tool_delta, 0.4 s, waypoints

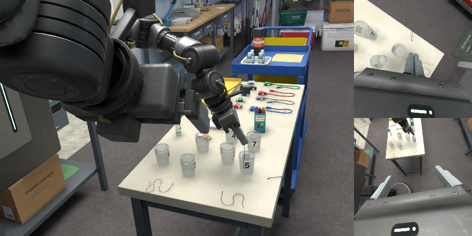R -40 181 386, 24 67 70, 96 -3 -29, 110. L 162 504 903, 48 88 -2, -4 0 -100, 2. Camera 655, -3 42 91, 100 8 0

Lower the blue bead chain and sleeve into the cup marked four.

R500500500 L521436456500502500499
